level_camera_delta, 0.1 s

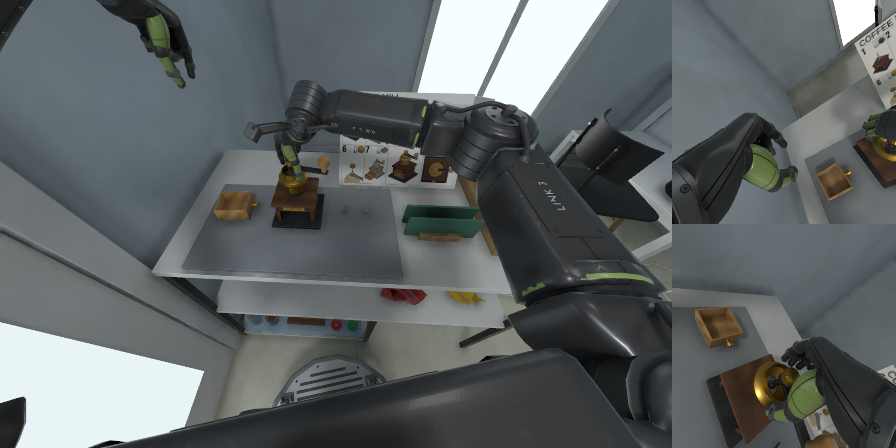R -119 373 487, -1 100 2, -53 -2 85, 70, tips 15 5 124, 21 90 125, 4 90 125, -13 90 122, -28 92 108. L -300 164 508, 0 100 -1, 0 -1 -100, 19, tips 15 -23 124, 15 -71 125, 6 -44 74, -10 -40 66, -21 -39 60. Base. Camera 559, 0 78 62, 100 0 0

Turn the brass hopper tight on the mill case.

R500507500500500500501t500500500i500500500m500501500r500501500l500500500 L500500500500500500499t500500500i500500500m500501500r500500499l500500500 B500500500
